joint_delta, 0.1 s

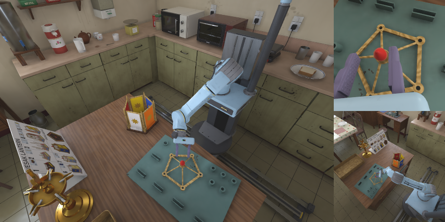R joints -33 60 -38 100 115 67 30, 709 180 130, 66 55 -52, 64 -77 0, 46. Torso joints 538. Base. Camera 1033 474 843, -48 -54 -69, -73 69 -3

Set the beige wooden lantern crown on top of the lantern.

R495535510485534502484500 B500500500
